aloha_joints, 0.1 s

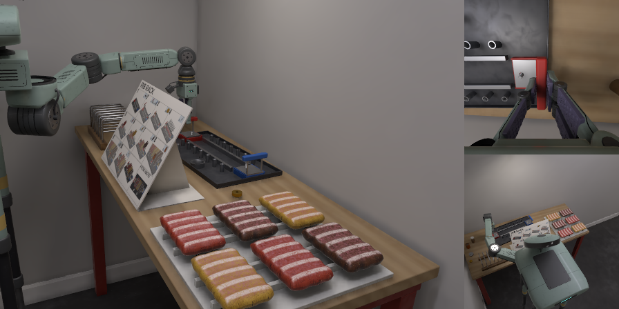R joints -64 104 87 76 76 95 161, 773 246 69, 2 -1 -100, -10 99 -1, 15. Torso joints 611. Base. Camera 221 -1286 505, 42 84 -34, 90 -43 5
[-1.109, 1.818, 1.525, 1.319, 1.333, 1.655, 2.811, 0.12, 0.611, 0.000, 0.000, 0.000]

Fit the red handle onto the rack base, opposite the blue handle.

[-1.109, 1.813, 1.531, 1.315, 1.338, 1.655, 2.822, 0.00, 0.611, 0.000, 0.000, 0.000]
